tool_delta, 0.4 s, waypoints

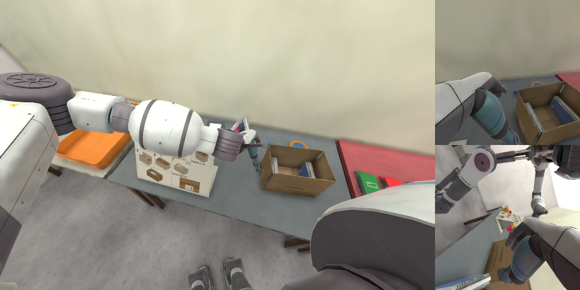R 521 593 95, -20 73 66, -96 -29 4, 54, tips 22 22 153, 30 97 155, 6 95 154. L 170 518 364, 49 87 -7, -13 -1 -99, 119, tips 21 14 152, 30 -130 154, 6 -130 155. Base. Head -14 52. Camera 771, 0 78 62, 100 0 0

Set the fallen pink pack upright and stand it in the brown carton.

R491489505480539485496t500502500i500495500m500498500 L500500500500500500500t500501500i500500500m500500500 B500500500 E499500
